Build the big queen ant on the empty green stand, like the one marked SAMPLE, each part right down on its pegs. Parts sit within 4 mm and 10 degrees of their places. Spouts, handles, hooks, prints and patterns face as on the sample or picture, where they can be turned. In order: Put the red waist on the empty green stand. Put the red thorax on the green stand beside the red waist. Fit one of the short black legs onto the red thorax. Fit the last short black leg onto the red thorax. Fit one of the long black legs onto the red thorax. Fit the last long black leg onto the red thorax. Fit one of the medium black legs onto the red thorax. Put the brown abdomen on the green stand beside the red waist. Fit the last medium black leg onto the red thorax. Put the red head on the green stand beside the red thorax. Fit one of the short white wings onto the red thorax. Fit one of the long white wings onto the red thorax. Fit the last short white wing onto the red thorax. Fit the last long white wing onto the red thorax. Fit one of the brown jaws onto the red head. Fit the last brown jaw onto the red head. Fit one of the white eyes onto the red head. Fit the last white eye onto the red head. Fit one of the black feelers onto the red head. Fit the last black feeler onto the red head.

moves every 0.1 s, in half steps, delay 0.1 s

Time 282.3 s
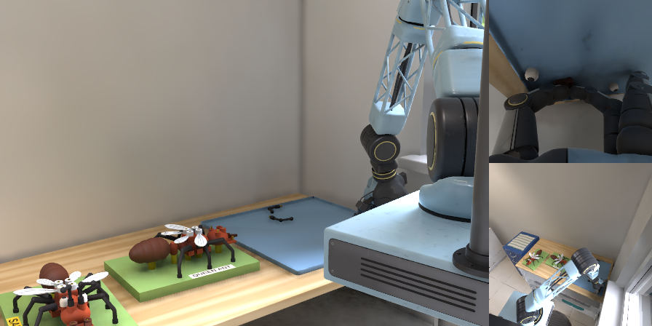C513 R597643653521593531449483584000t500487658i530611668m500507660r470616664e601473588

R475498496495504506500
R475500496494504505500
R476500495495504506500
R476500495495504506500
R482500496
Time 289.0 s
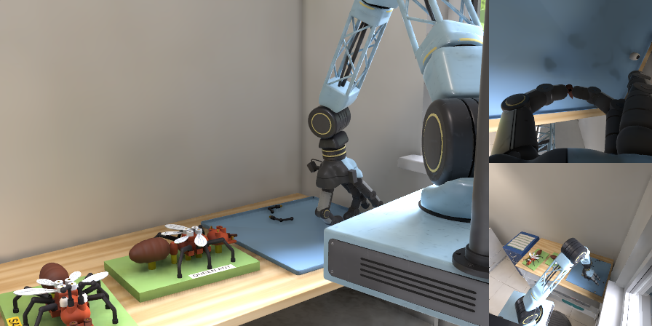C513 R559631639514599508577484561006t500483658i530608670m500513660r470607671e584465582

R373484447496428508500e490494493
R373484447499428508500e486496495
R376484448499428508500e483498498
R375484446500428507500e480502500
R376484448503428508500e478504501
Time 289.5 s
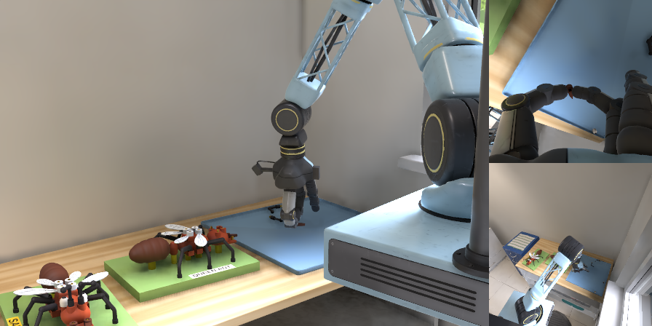C513 R527627626502599511525489596006t500483658i530605672m500513660r470604673e579463580

R380486450505430506500e474506502
R391488454506436505500e472508503
R412492463505450504500e475510504
R434496472505462504500e478510504
R456504481502474503500
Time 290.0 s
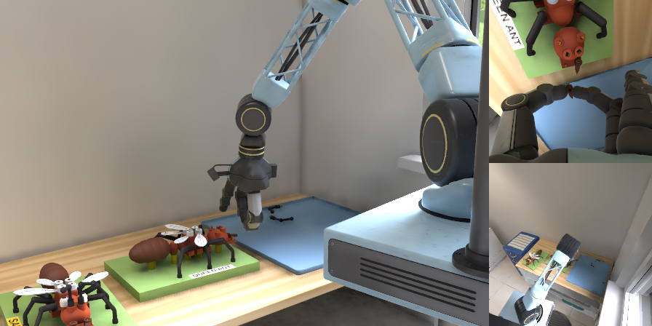C513 R498623614491599514469484594006t500483658i530605672m500513660r470604673e572464581

R470510487502484503500
R485514494501492502500
R495512496
R500508500
hold
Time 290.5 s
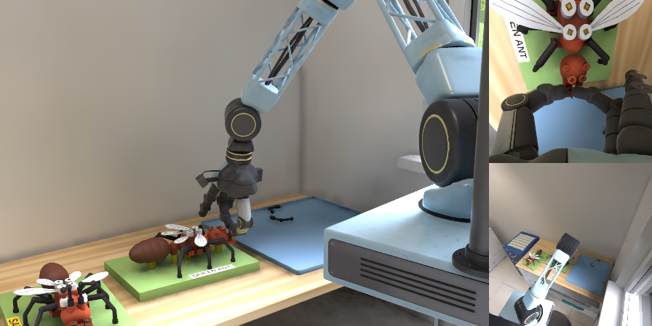C513 R490626611488598514456482588006t500483658i530605672m500513660r470604673e568467582

hold
hold
hold
R503502500501492502500
R503504500503486500500
R503506500503488500500
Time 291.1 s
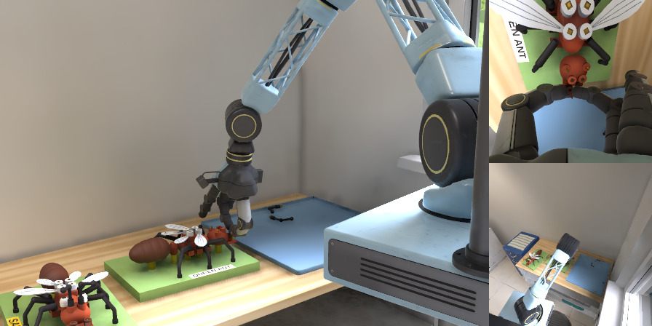C513 R490626611487598514455482587006t500483658i530605672m500513660r470604673e568467582

R500508500
R500510500
R500510500
hold
hold
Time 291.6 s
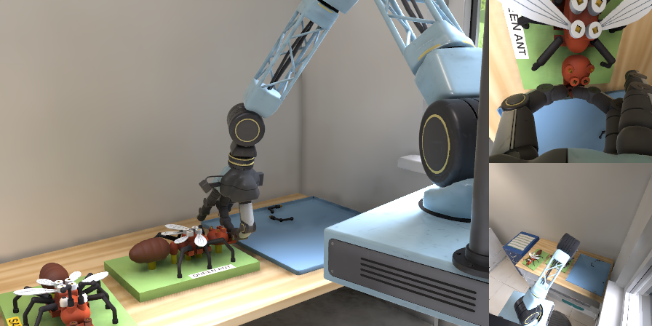C513 R491628611486598515450480585006t500483658i530605672m500513660r470604673e567468583

R500502500
hold
hold
R500504500
R500508500
R500512500497500500500
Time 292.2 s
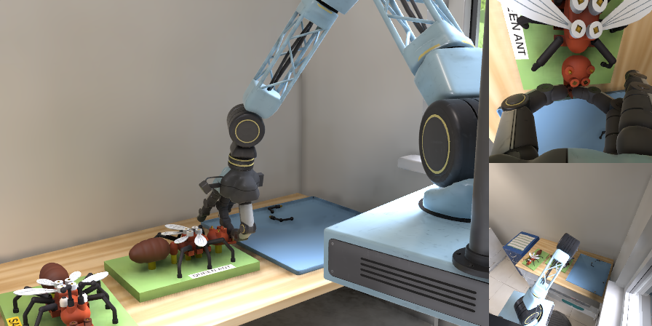C513 R491629611486598515450480585006t500483658i530605672m500513660r470604673e567468583

R499514498
R499516498
R500516497
R500514497
Re496508505
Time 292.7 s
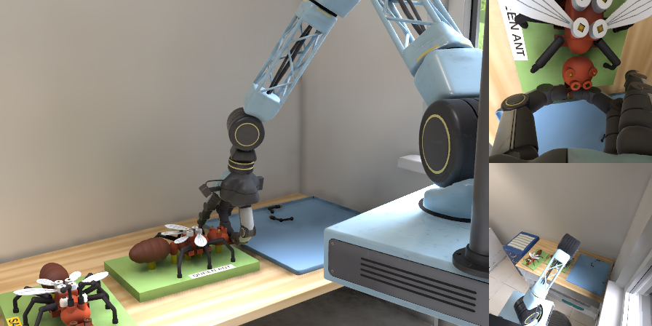C513 R491631611486598514450481585007t500483658i530605672m500513660r470604673e566469584

hold
hold
hold
R499508498t500504498m500494498
R499504498t500501500m500499500
R499502498t500499500m500501500
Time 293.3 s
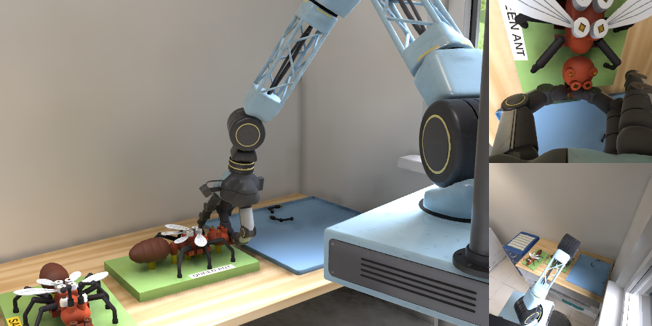C513 R491631611486598514450481585007t500483658i530605672m500513660r470604673e567470584

R500498500
R500488500t500498500m500502500
R500476500t500498500
R499468498t500498500i500507496m500503500r500507496
R499470498i500511493m500503500r500511492
R500480500t500499500i500514489r500515489e515492496
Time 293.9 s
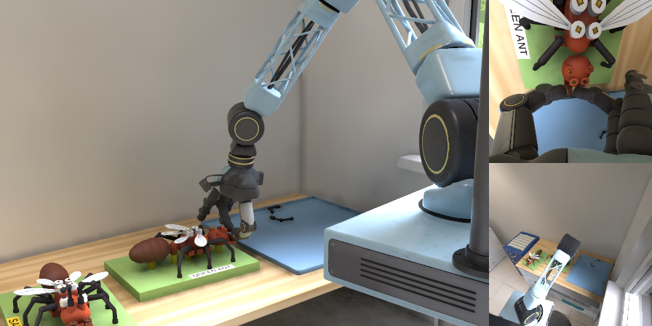C513 R491627611486598514450481585011t500481658i530606672m500515659r470605672e569467583

Ri500513490r500514489e508498501
Ri500509492r500510492
Ri500509492r500506495
Ri500505496r500503497
Ri500505496
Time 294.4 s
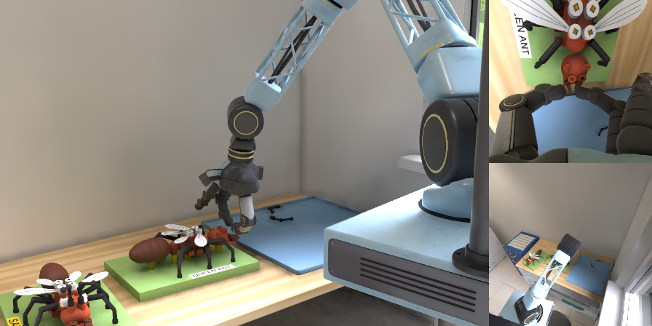C513 R491624611486598513450481585014t500480658i530619662m500518660r470623659e571466582

R501498502i500505496
R508482504r500504496
R522468513t500498500m500502500r500505496
R552472533500504497500t500496500m500503500e552490499
R580488553498506494500e564500509
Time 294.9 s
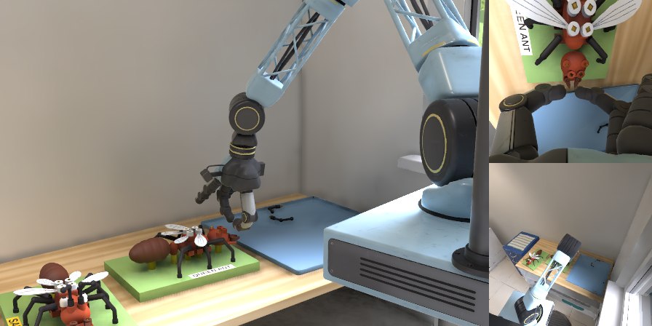C513 R493621612486598514450481585015t500480658i530624657m500518660r470622660e573464581

R600504567497506492500t500498500r500501499e569508516
R608512571498506494500e569512516
R610516570500506493500e566516515
R608516571500506493500e564518515
R608516571500506493500e560520513
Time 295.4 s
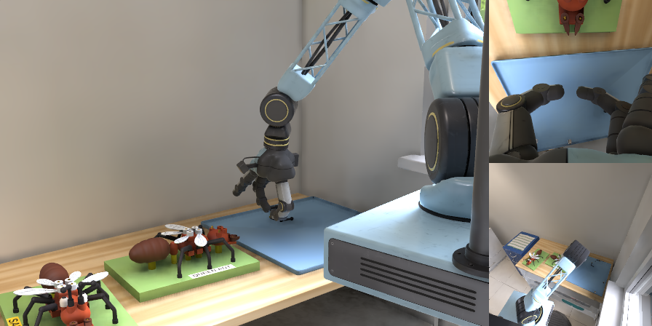C513 R517621628492599513454485587020t500477658i530625657m500520660r470625657e591466584

R611516572500508493500e557520512
R609516573501508492500e554522512
R608514571500506490500e552524513
R608514571500506490500e551526512
R608516571500506493500
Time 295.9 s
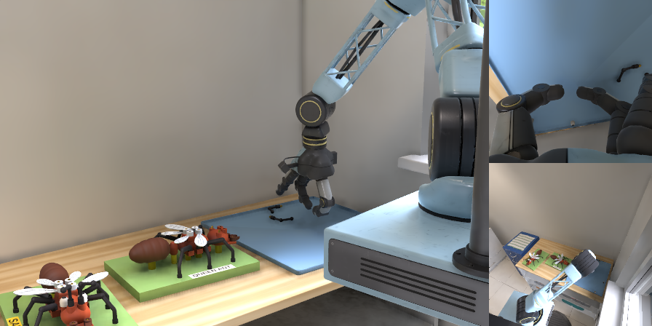C513 R545625646500599512458489590020t500477658i530625657m500520660r470625657e606472587

R609516573500506493500
R607514570501506492500e543528510
R599514566502506493500e540530510
R592516559502506493500e536530511
R573516548501506494500
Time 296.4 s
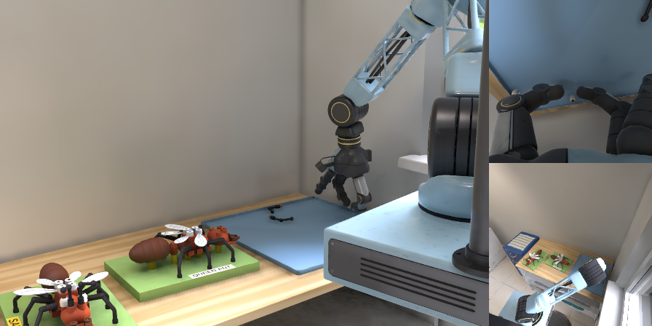C513 R573629664506599512462491592020t500477658i530625657m500520660r470625657e619480590

R554514535
R534514522500502497500
R521514514
R510514507
R504512502502500499500
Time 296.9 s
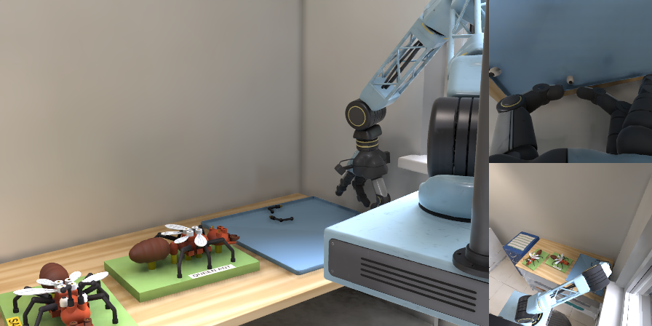C513 R586633672509599511465493593020t500477658i530625657m500520660r470625657e624486592

R500506500
hold
hold
R500500500
hold
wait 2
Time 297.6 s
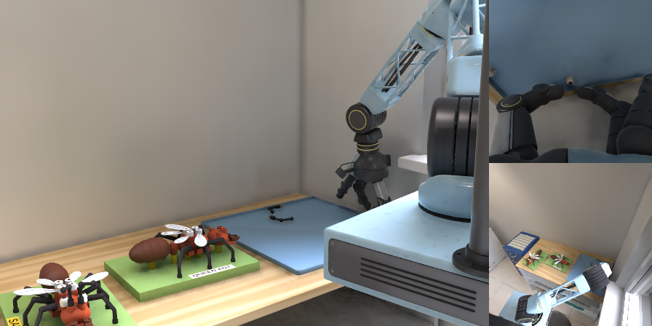C513 R587635673510599512465492593020t500477658i530625657m500520660r470625657e623486593

R501514502
R501528504
R500536503
R500530503e497520512
R502518499e500514507
Re501504502
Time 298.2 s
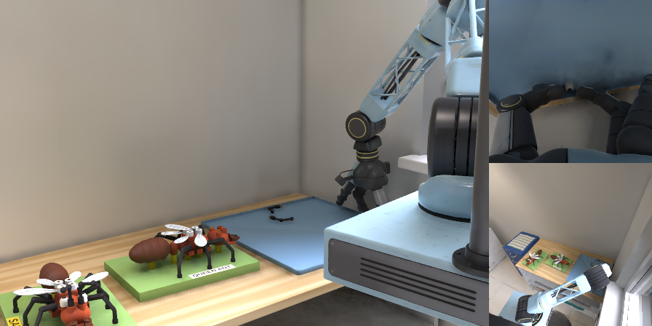C513 R587641673510599512465493593020t500477658i530625657m500520660r470625657e622490596

hold
Rt500503500m500499500
Rt500506500m500496500
R500500500
Rm500496500
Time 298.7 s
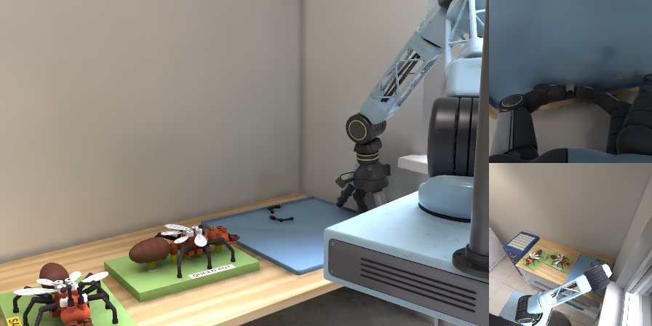C513 R587642673510599512465492593017t500479658i530625657m500519660r470625657e623491596

Rt500503500m500496500
Rt500503500m500496500
Rt500503500m500496500
Rt500500499i500499501m500498499r500499501
Rt500502498i500496504m500495497r500496504
Rt500504496i500493506m500491494r500493506
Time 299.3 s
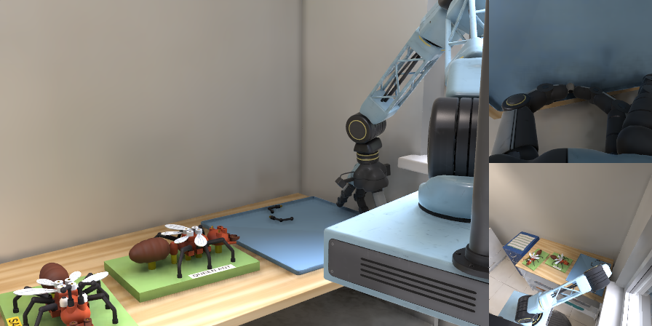C513 R587642673510599512465492593009t500483658i530624657m500515660r470625657e623491596

Ri500492507m500491495r500492507
Rt500506497i500490508r500490508
Ri500493505m500491496r500492506
Ri500494504
Ri500496503r500496503
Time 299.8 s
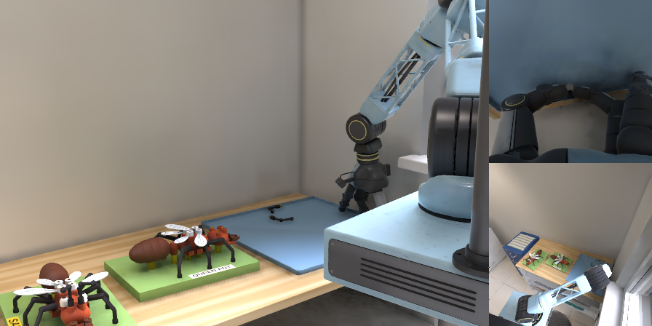C513 R587642673510599512465492593009t500483658i530611668m500515660r470612668e623491596

R499496498i500495503r500497502
R492478493
R479458486i500498501
R453448470i500497501e483458480
R426456455498500501500i500496502e470458483
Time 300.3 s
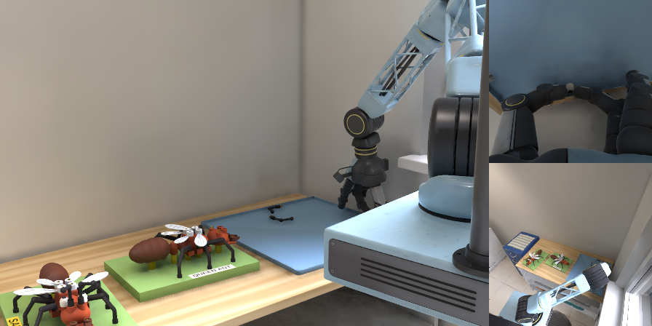C513 R584636671510599512465492593009t500483658i530606671m500515660r470608670e622487594

R405468443498502501500e453460488
R392474439498502501500i500495503r500499500e443466490
R388480437497502502500
R388480437498502504500r500498501
R389482435498502504500r500495503e440476493
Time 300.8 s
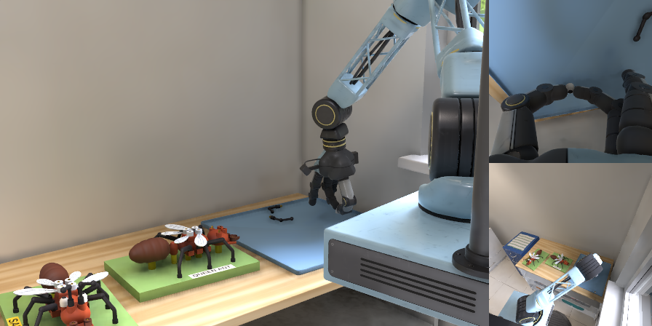C513 R559629657508599511466493594009t500483658i530599675m500515660r470606671e610478591

R388480437497502502500e442480493
R389482435497502502500e441486494
R388482437e438486491
R389480435498502504500
R388480437
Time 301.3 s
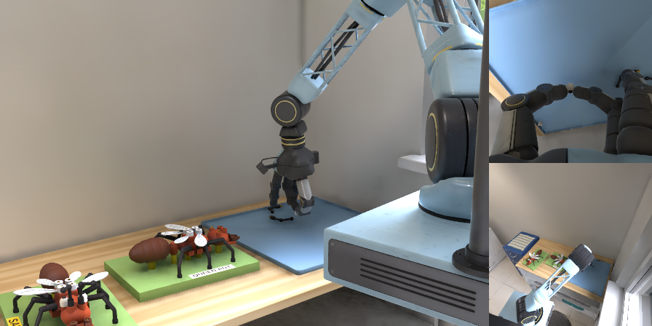C513 R530624640507599510468493594009t500483658i530598675m500515660r470602674e593472589

R389480438497502502500e437492492
R388482437497502502500e438496494
R389482438e440498493
R389482438498500504500e437500489
R396484441498500504500e440502490
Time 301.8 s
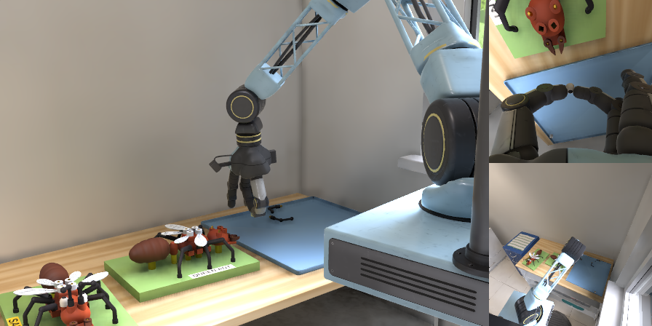C513 R501619625505600508470494595009t500483658i530598675m500515660r470602674e576470586

R410486447498502504500e446502491
R430492460e456506495
R446498471e466508498
R463504480498500501500
R475508484
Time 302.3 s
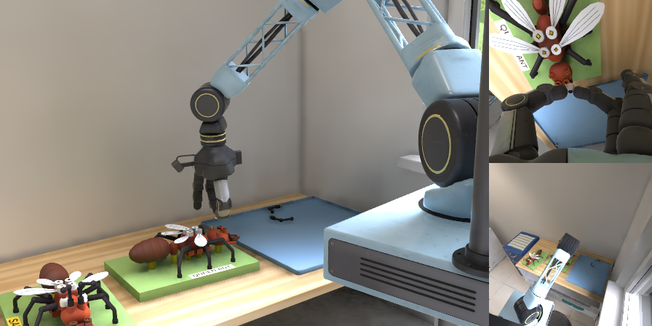C513 R482617614503600507471494596009t500483658i530598675m500515660r470602674e563471584

R488512491
R495512496
hold
hold
R501500502
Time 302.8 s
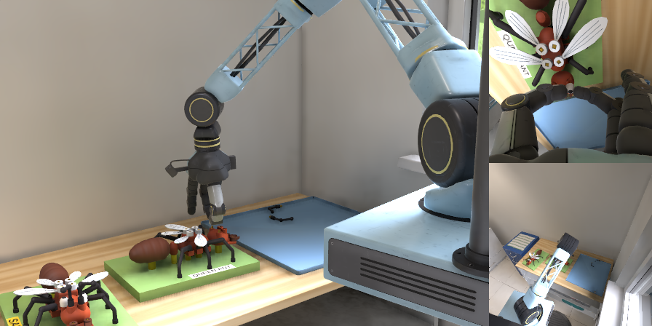C513 R479619612502600506471495596009t500483658i530598675m500515660r470602674e560473585

hold
hold
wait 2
R500500500497500500500
R500504500494500499500
R500508500
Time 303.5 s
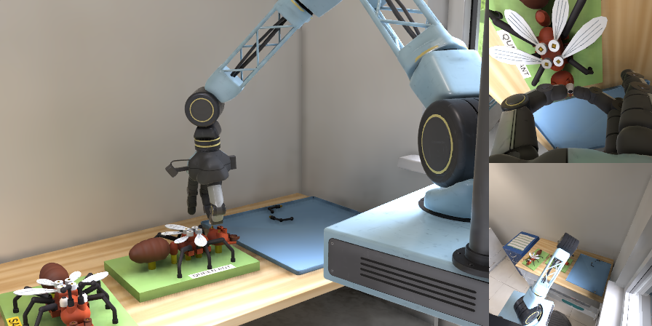C513 R479620612503600506471495596009t500483658i530598675m500515660r470602674e560473585

R500510500
R499512498
R496512498504500495500
R495512496504500489500
R494510495508500487500
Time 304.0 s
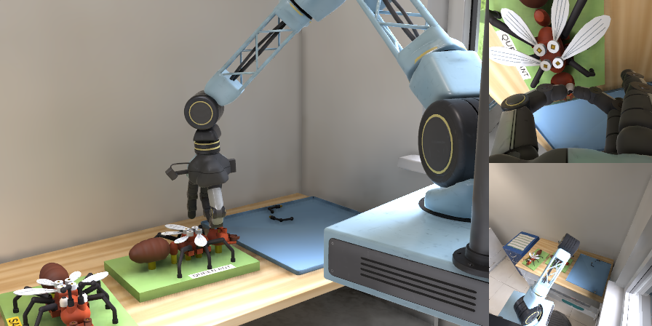C513 R479622613504600504471497596009t500483658i530598675m500515660r470602674e559475587

R495512496
R499512498
R500512500
R503510500
hold
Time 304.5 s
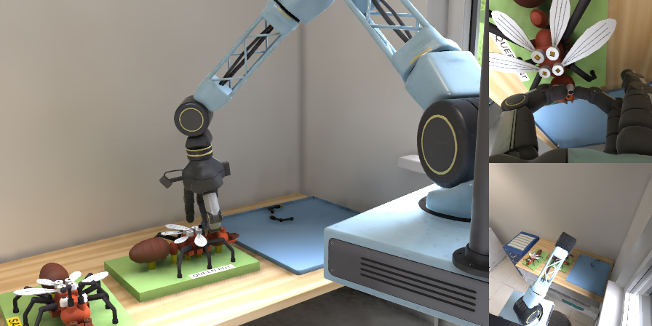C513 R478624612510599508471496595009t500483658i530598675m500515660r470602674e553476585

hold
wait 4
R500504500t500505498m500491496r500499500
R500502500t500502499m500496499
R502500499t500499500m500500501r500501500
R503498500m500501500r500501500e505504504
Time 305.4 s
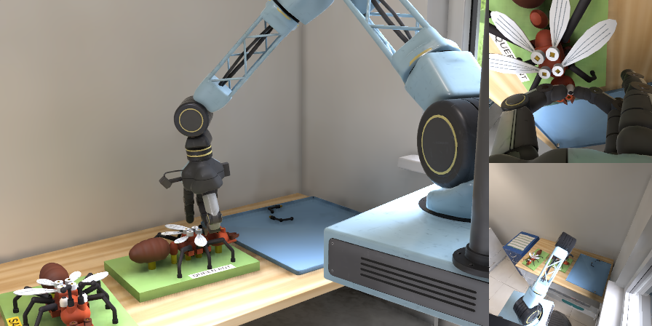C513 R478624612510599508471496595009t500483658i530598675m500515659r470601674e552476585

R503488500t500499500e508498501
R501476502t500499500m500501500e510490497
R500466500t500497500m500502500e510484490
R500470500i500512493r500511493e508486491
R500482500i500515491m500502500r500516489
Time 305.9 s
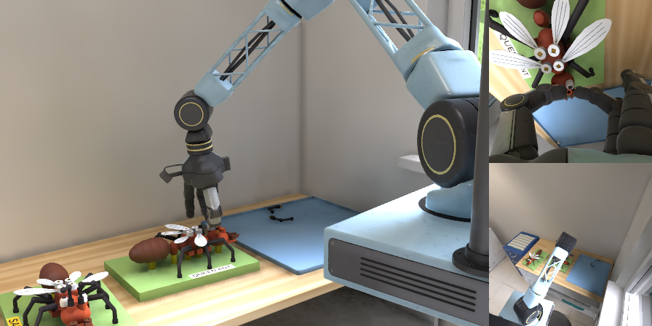C513 R478620612510599508471495595012t500481658i530598675m500516660r470601674e555474584

Ri500515490r500516489
R499500498499500498500i500512491r500513489
R500500500i500511491r500509493
Ri500510492
Rr500505496
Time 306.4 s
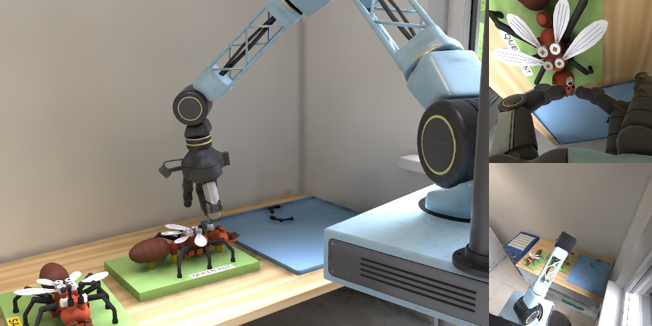C513 R478618612510599507471496596016t500479658i530618663m500518660r470619662e555473584

R502498499t500498500m500502500r500505496
R511484502500504500500i500501499m500503500r500503497
R530472507501510502500t500498500
R568480517504522502500r500502498
R604500522504532502500e556466488
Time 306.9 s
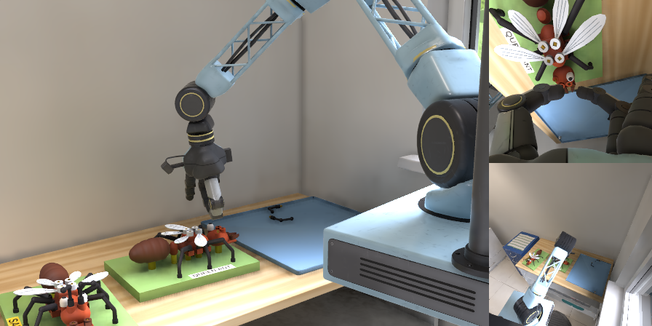C513 R481615612510599507474496596020t500478658i530624657m500521660r470622659e558470582

R624514525502540503500r500504496e564470492
R632518529502542503500e563472491
R633520528504542502500e556476488
R633520528504542502500r500504496e553478488
R634520529504542502500e552482489
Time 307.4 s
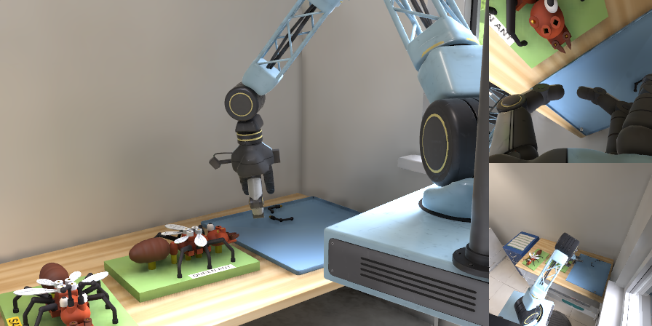C513 R511618619510599507507492599021t500477658i530625657m500521660r470622660e572462579

R633520531504542502500e551486492
R633522528506542501500e548490494
R633522528506542501500e548490494
R633520528507542502500e548494497
R633520528505542504500
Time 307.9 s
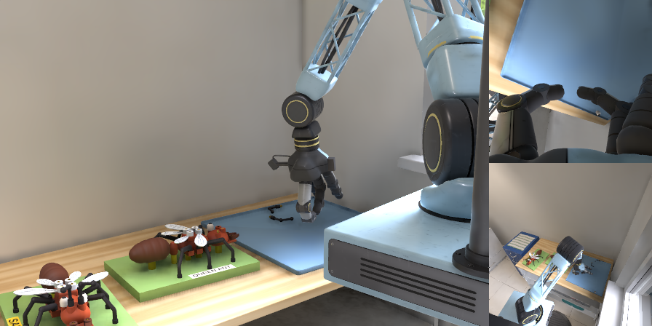C513 R545623626511599507543489589021t500477658i530625657m500521660r470622660e586459576

R633520528504542502500
R630522527504542502500
R625522527506540501500e546510505
R616520525506538501500e548510507
R596518521506530501500e538512507
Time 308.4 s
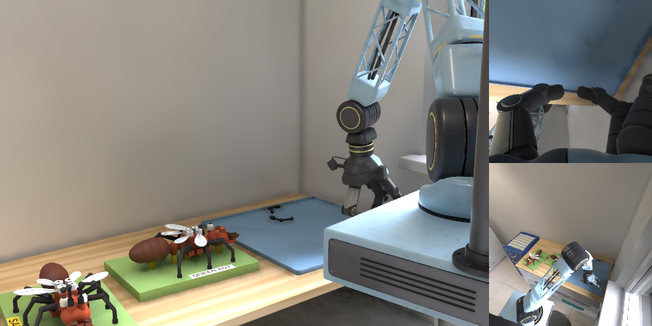C513 R579629632511599507573487567021t500477658i530625657m500521660r470622660e599459577

R569516516503522500500
R546516508502514499500
R529516506502510499500
R512516503
R503514500
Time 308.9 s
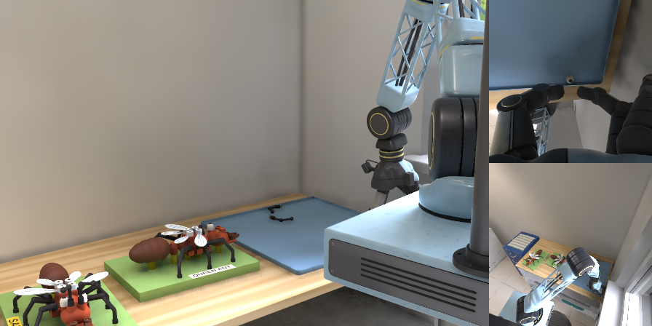C513 R596633636511599507585487551021t500477658i530625657m500521660r470622660e606463579

R500508500
hold
hold
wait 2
R500514503
R500528503
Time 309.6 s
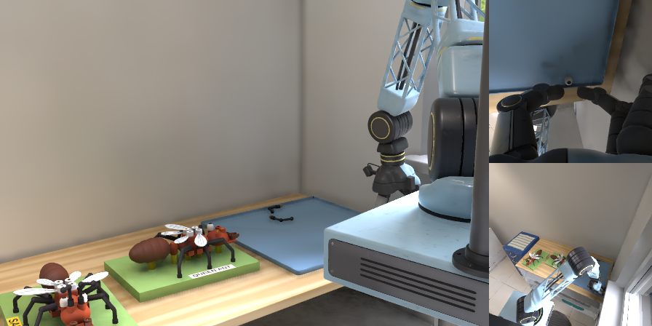C513 R597635636512599507585486551021t500477658i530625657m500521660r470622660e605464580

R500536503
R498530501501500502500
R500518500
hold
hold
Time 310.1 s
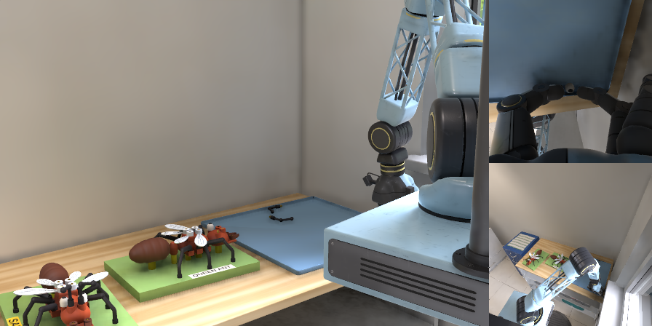C513 R597642636511599508585487551021t500477658i530625657m500521660r470622660e603468585

Rt500502500m500498500r500503497
Rt500505500m500495500
hold
Rt500504500m500495500
Rt500503500m500495500
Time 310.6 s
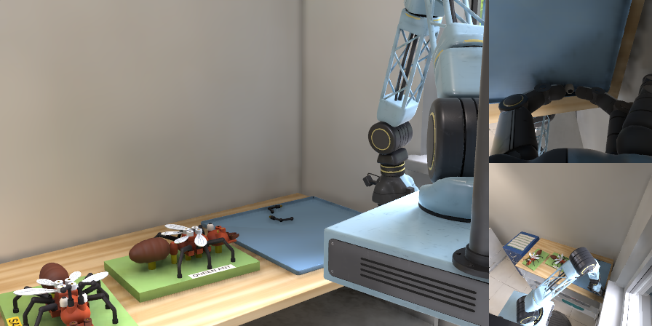C513 R597642637511599508585487551014t500480658i530625657m500518660r470621660e603468585

Rt500503500m500495500
Rt500500501m500499500
Rt500501499i500498501m500497498r500503497
Rt500503497i500494505m500494496r500499500
Rt500505496i500493506m500491495r500495504
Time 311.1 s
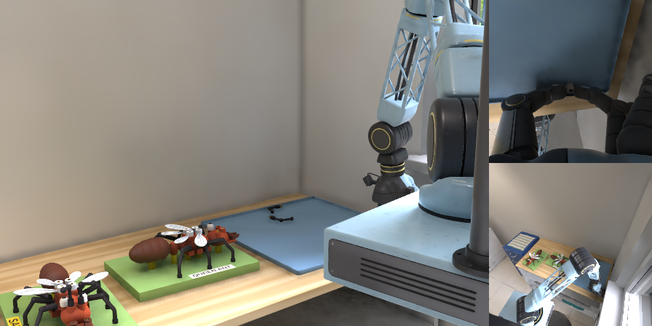C513 R597642637511599508585487551009t500482658i530624657m500514660r470621661e603468585

Ri500492506r500493505
Rt500506497i500492506m500490496r500495504
Ri500492506r500497502
Ri500492505r500499500
Ri500492505r500499501
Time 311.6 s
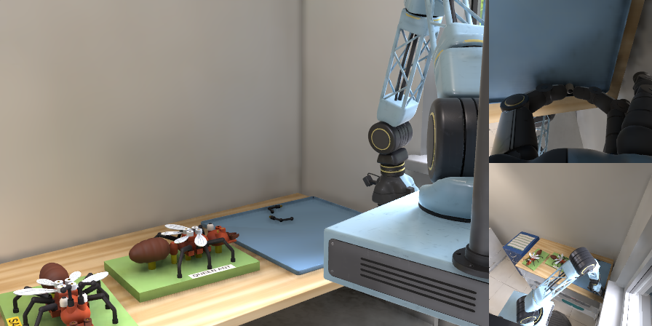C513 R597642637511599508585487551009t500482658i530613666m500514660r470610669e603468585

R500496500i500492505r500496502
R500476500i500492505m500491495r500494503
R496454498i500492505r500496502e517470472
R477448492500498500500i500493503r500495503e506466468
R449456486500492500500r500494503e486468471
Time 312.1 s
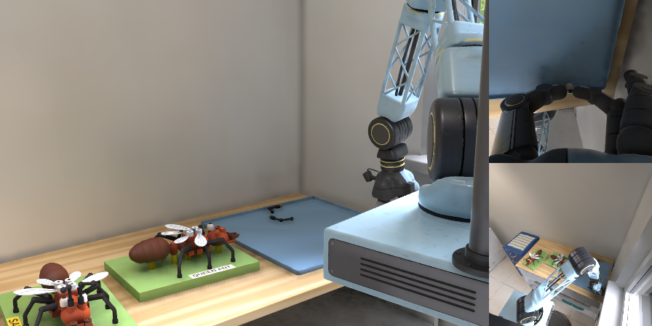C513 R596637636511599508585486551009t500482658i530601674m500514660r470603672e604465582

R415468476500488500500e459474478
R390474470499484498500i500498501r500497501e440478483
R378480464499482498500r500497501e432482486
R374482465497482500500
R374482465497482500500r500497501
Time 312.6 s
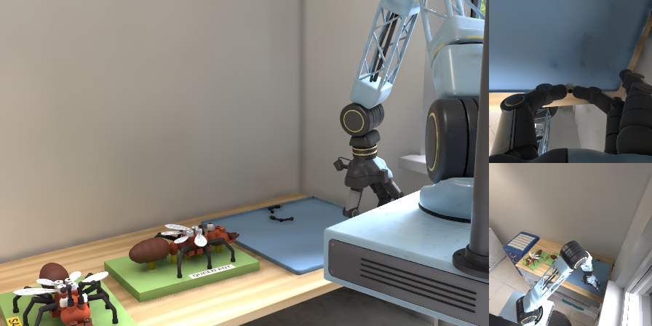C513 R575629631511599509579486560009t500482658i530596676m500514660r470597675e593458576

R375482466497482500500
R374482465499482498500e442494489
R375482463500482500500
R376484465500482500500
R375484466497480500500
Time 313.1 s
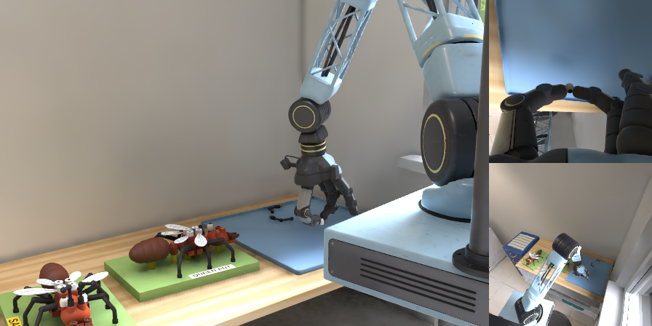C513 R542624622511599510568486572009t500482658i530595676m500514660r470594676e577456573

R374482465497480500500e449506496
R376482465498482501500e452508496
R376482465500482500500e448510494
R376484465500482500500e445514496
R384486465499484498500e448516497
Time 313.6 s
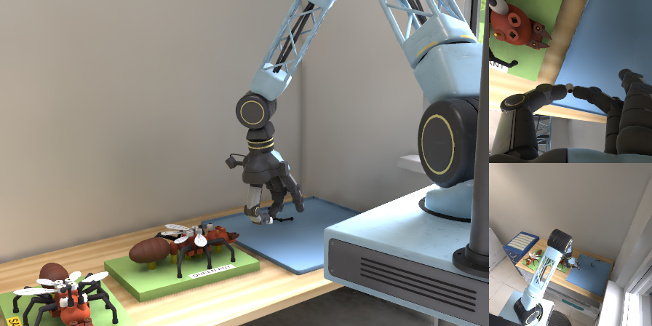C513 R510620613510599510555486582009t500482658i530595676m500514660r470594676e562458571

R397488469497486500500
R418492477498488501500
R438498484500490500500
R459504488500492500500
R471508492
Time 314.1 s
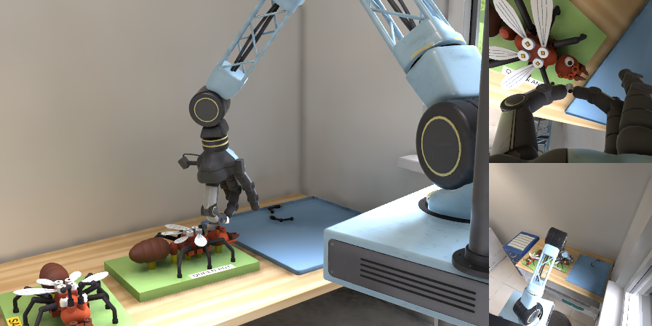C513 R486617606509599511545486588009t500482658i530595676m500514660r470594676e550462571

R488512497
R496512498
R500508500
hold
hold
